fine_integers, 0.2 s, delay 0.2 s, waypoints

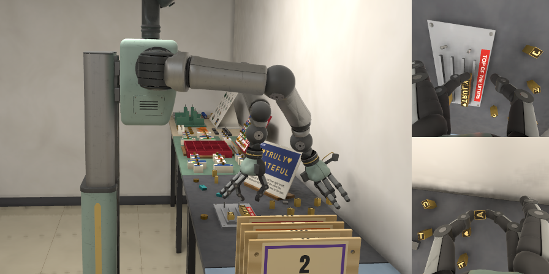R 686 -68 84, 50 4 -86, 18 -98 6, 14, tips 0 -18 145, 23 78 145, 0 15 146, -23 86 142. L 413 -5 65, -6 0 -100, 100 6 -6, 37, tips 0 28 145, 23 -99 132, 0 -27 146, -23 -99 133. Base. Camera 52 -1687 611, 11 98 -19, 99 -11 2
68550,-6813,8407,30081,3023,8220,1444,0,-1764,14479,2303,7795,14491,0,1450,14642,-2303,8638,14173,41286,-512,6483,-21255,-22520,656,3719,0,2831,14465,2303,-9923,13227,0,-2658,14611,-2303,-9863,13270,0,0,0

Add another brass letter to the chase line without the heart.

67059,-6647,8407,30081,3154,8237,0,0,-591,14029,2303,7804,14484,0,-317,13849,-2303,8920,13970,49903,4562,6483,-20560,-23161,689,3739,0,2802,14450,2303,-10376,12877,0,-2677,14605,-2303,-10341,12818,11,18,0
